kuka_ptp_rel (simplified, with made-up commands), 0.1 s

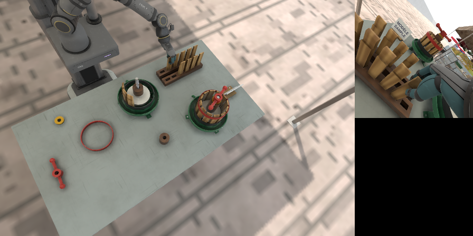R joints -54 34 6 95 -54 44 96, 395 387 869, 0 -1 -100, 100 0 0, 7, tips 13 30 104, 20 50 105, 6 50 106. Torso joints 508. Base. Camera 953 -88 1775, -25 32 -92, 56 82 13

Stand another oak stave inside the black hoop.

PTP_REL {A1 1.23, A2 -2.42, A3 0.95, A4 0.39, A5 1.89, A6 0.51, A7 -2.84}
GRIP(0.0)
